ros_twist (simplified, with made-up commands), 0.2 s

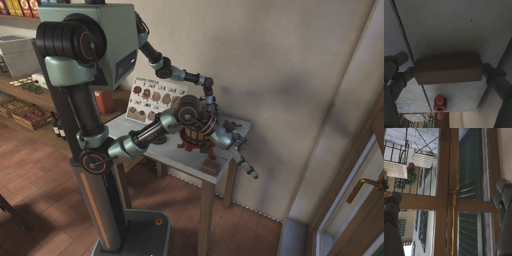R 555 -262 325, 78 -5 -62, 0 100 -8, 126, tips 0 -75 146, 12 74 147, -12 74 147. L 492 539 35, 24 -11 -96, 49 87 3, 95, tips 0 55 145, 12 -62 147, -12 -53 147. Base. Camera 405 -754 730, -4 85 -53, 100 6 2

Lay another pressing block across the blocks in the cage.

right_twist: {linear: {x: 0.000, y: 0.000, z: 0.000}, angular: {x: 0.00, y: 0.00, z: 0.00}}
right_gripper: {position: 0.126}
right_thumb: {thumb_x: 0.000, thumb_y: 0.000, thumb_z: 0.000}
right_index: {index_x: 0.000, index_y: 0.000, index_z: 0.000}
right_middle: {middle_x: 0.000, middle_y: 0.000, middle_z: 0.000}
left_twist: {linear: {x: 0.018, y: -0.050, z: 0.103}, angular: {x: 0.02, y: 0.05, z: 0.22}}
left_gripper: {position: 0.080}
left_thumb: {thumb_x: 0.000, thumb_y: 0.000, thumb_z: 0.000}
left_index: {index_x: 0.000, index_y: 0.000, index_z: 0.000}
left_middle: {middle_x: 0.000, middle_y: 0.000, middle_z: 0.000}
cmd_vel: {linear: {x: 0.000, y: 0.000}, angular: {z: 0.00}}
